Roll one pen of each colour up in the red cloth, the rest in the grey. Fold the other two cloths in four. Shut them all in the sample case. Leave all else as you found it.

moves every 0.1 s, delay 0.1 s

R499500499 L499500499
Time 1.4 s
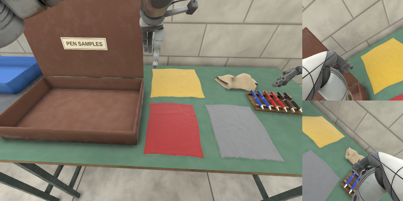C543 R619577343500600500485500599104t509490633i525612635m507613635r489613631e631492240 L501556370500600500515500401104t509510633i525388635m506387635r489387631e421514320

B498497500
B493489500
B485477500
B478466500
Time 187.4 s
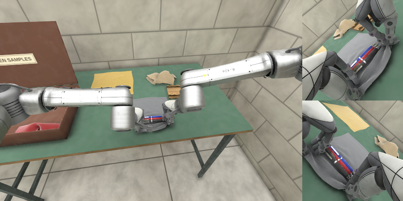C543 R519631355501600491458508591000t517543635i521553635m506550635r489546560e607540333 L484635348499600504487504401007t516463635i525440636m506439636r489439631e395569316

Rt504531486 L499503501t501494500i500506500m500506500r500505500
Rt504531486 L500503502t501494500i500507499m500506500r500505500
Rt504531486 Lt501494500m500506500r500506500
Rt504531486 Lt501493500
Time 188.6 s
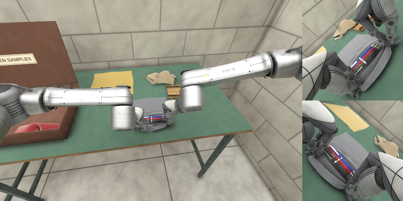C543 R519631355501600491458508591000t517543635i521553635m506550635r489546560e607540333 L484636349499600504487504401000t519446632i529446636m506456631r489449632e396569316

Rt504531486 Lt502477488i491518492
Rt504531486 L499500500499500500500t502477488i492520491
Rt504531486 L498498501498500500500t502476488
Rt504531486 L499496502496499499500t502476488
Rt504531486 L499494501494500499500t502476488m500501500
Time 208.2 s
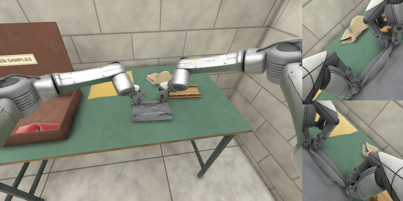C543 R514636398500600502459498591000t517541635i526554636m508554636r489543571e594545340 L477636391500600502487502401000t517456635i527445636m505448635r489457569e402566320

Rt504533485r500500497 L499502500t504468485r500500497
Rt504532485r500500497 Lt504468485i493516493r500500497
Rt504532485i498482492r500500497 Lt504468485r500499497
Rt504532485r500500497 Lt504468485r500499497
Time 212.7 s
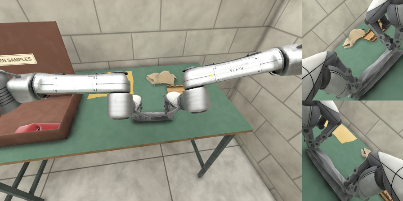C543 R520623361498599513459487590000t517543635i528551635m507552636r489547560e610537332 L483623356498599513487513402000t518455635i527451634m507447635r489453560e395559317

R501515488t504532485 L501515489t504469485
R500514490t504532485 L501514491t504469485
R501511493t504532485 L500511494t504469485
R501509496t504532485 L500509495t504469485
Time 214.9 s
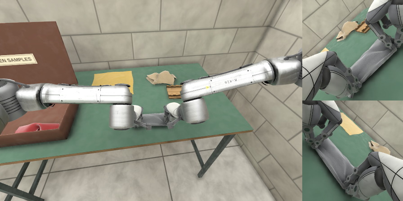C543 R520634355499600505459495591000t517543635i528551635m507552636r489547560e608543333 L483634351499600505487505401000t518455635i527451634m507447635r489453560e395565316

R500503501492500499500t504532485 L500503501492500499500t504469485
Rt504531485 Lt504469485
Rt504531485 L499500500t504469485
Rt504531485 Lt504469485
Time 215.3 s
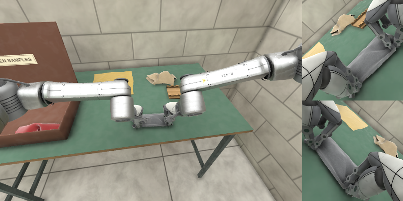C543 R520636356501600495459505591000t517543635i528551635m507552636r489547560e607541334 L483636351500600495487495401000t518455635i527451634m507447635r489453560e395565316

Rt504531485 Lt504469485
Rt504531485 Lt504469485
Rt504532485 L500501499t504469485
Rt503529487i493489495m498487492 Lt503472487i495508497m499513493
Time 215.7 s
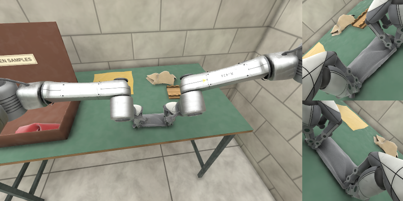C543 R520636356501600495459505591000t517543635i528551635m507552636r489547560e607541334 L483635351500600495487495401000t518455635i527451634m507447635r489453560e395565316

R500500499499500500500t501516493i496497498m500497495r500498504 L500500499499500499500t501486493i497501499m500503496r500502504
R500500499498500500500t499498498i499509500m500511499r500497508 L500500499498500499500t499505498i498488501m501490499r500501507
R500500500497500500500t498490500i500514500m500515500r500497510 L500500499497500500500t498514500i499486501m502485500r500503509
R500500499497500500500t498488501i499515501m499514501 Lt497516501i500486500m501485501r500502507
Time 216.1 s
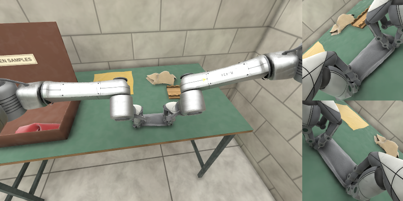C543 R520635356501600493459507591000t517544633i527558635m507558634r489544566e607541334 L483635351501600493487493401000t518455633i526443635m507442634r489455566e395565316

Ri499509500m499508500 L500500499498500500500i500490500m500492501
R500500498498500500500t500497500i499502500m499502500 L500500499498500499500t500503501i499496500m500498501
R500500498498500500500m500499500 L499500499498500499500i499500500
R500500499498500500500i500499500 L500500498498500500500t500498500i500501500m500501500
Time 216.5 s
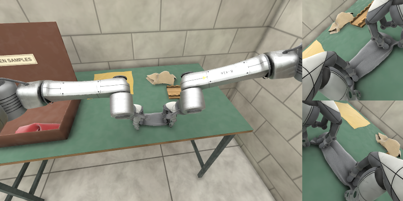C543 R520635355501599489459510591019t516533634i525569636m506569635r489543571e607540334 L483635351502599490487490401020t515468634i525431635m507431635r489457571e395565316

Lt500499500
L500501499
hold
hold
hold
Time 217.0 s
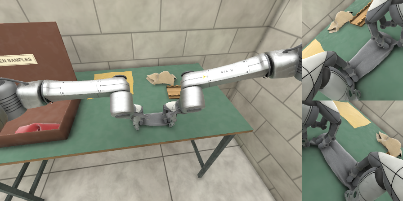C543 R520635355501599488459512590018t516533634i525568635m507568635r489543571e607540334 L483635350502599488487488402018t516467634i526432635m507432635r489457571e395565316

R500500496 L500501496
R500501494 L501501494
R500501493 L501501493
R501501494 L501500492
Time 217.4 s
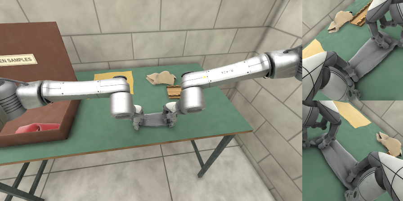C543 R520635354501599488459512590018t516533634i525568635m507568635r489543571e607540334 L483635349502599488487488402018t516467634i526432635m507432635r489457571e395565316

R501500494 L500500492
R500500493 L500500493
R500500493 L501501493
R500501494 L501501493
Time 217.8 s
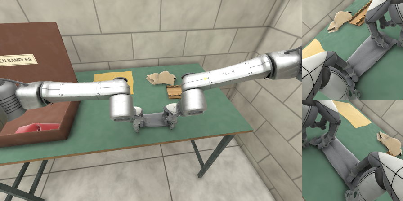C543 R521635352501599488459511590018t516533634i525568635m507568635r489543571e607540333 L484635347501599488487489401018t516467634i526432635m507432635r489457571e394565316

hold
hold
R500500499
hold
Rt500501500i500498500m500499500 L500500499t500498500i500501500m500501500
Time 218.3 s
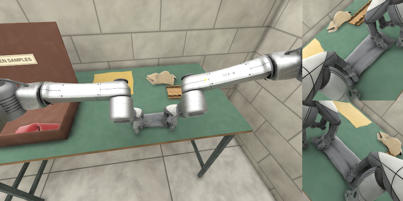C543 R521635350501599488459512590018t516533634i525568635m507568635r489543571e608540333 L484635345502599488487488402018t516467634i526432635m507432635r489457571e395565316

R500497499i500499500 L500496499t500497499
R500493500t500506499i500497499m500497499r500500499 L499492500t501492498i499503499m500503499r500499498
R501491503502501500500t500501500i500499500m500499500r500500501 L497491504502498500500t500499500i500499500m500499500r500499500
R501491507504503500500t500503499i500498499m500498499r500501500 L496492508504497501500t500497500i500501500m500501500
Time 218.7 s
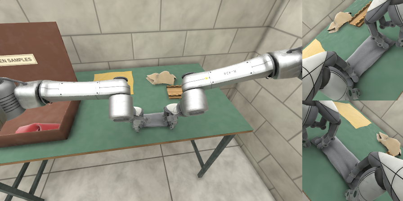C543 R521633351501599488459511590013t516536634i525566635m507566635r489543571e608539333 L484633345502599488487489401011t517462633i525434635m507434635r489456570e394564316

R501493511506505500500t500498501i500500501m500500501r500500501 L495493511506496501500t500495498i500503499m500503499r500500498
R501495513506505500500t500501500i500499500m500499500 L494495513506495501500t500492498i499505499m500504499r500500497
R501497513505505500500t500505498i500498499m500498499r500500498 L494497513505495501500t499504501i500500501m500500501r500501501
R501499513505505500500t500499500i500501500m500501500r499500500 L495499513504495501500
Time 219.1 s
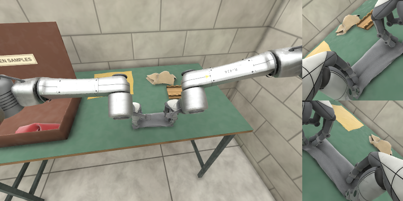C543 R521630356500600496465504593012t516536634i525565635m507565635r489543572e608538333 L481630351501600496494496400004t518457632i525437634m507436634r489456568e394562316

R501500512504504500500r500500501 L496500512504496501500
R500500510503503500500i500502501r500500501 L496501511503496500500
R500500507502503500500t500499501 L497501508502497500500
R500501504502502500500 L498501505502498500500
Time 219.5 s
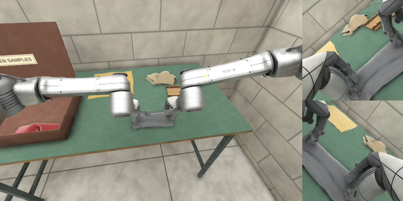C543 R521630361500600501470499595014t516535634i525566636m507566635r489544572e607539333 L479630356500600500500500400013t516464634i525435636m507434636r489457571e395562316

R500501502 L499500502
hold
hold
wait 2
R501506496501501500500 L499506498501499500500
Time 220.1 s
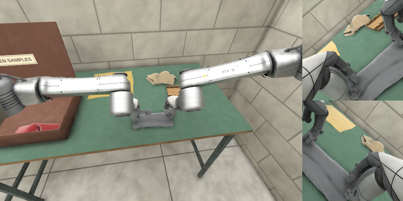C543 R522630363500600502471498596014t516536634i525566636m507566635r489544571e607540334 L479630358500600502501502400013t516464634i525435636m507434636r489457571e395562316

R501510494502502500500e499507502 L498510496502498500500
R501512496e496507503 L498512496
R501511498 L499511498
R501509499 L500509499
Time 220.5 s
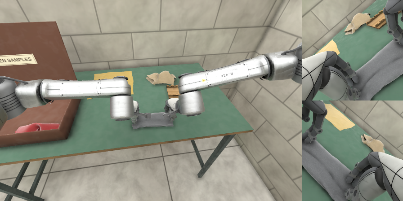C543 R522633361500600503473497596014t516536634i525566636m507566635r489544571e606542334 L478633357500600503503503400013t516464634i525435636m507434636r489457571e395564316

R501507499 L500507499
R500504499 L500505499i500499500
hold
hold
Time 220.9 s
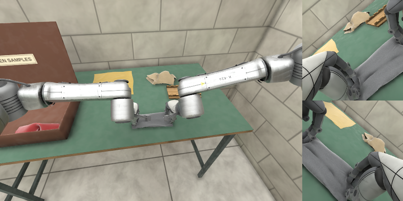C543 R522636362500600504473497596014t516536634i525566635m507566635r489544571e606543335 L479636357500600504503504400013t516464634i525435635m507434635r489457571e395566316

Li501498500
hold
Rt500499500
Rt500498500i500502500m500501501 Lt500502500i500496501m500498500
R500502498t499494500i500506500m500505501 L500502498t499506500i500492501m500493500
